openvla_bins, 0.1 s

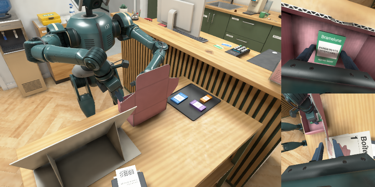R -94 11 750, 27 61 74, 59 51 -63, 31. L 17 85 1033, -4 78 63, 80 -36 48, 87. Base. Camera 728, 2 -78 -62

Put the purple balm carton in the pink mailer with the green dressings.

128 128 128 128 128 128 71 128 114 117 128 128 128 202 128 128 128
